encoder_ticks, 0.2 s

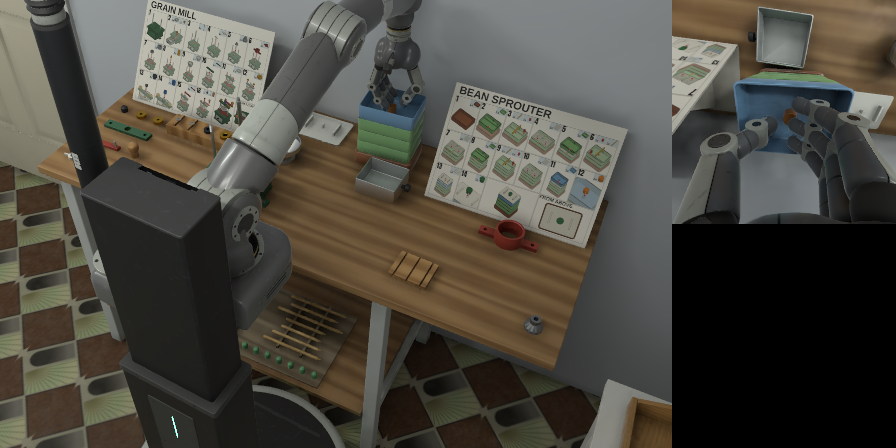R joints 9 55 18 57 -43 83 -112, 777 -22 202, 0 -5 -100, -11 99 -5, 13, tips 0 -21 176, 30 18 178, 0 16 178, -30 16 178. Torso joints 816. Base. Camera -669 -621 1282, 63 33 -70, 48 -87 2
2156,2673,2257,2700,1559,2995,768,13,0,-21,176,30,18,178,0,16,178,-30,16,178,816,0,0,2048

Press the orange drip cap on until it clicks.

2156,2675,2257,2701,1560,2991,770,5,0,-17,176,30,13,178,0,11,178,-30,11,178,816,0,0,2048
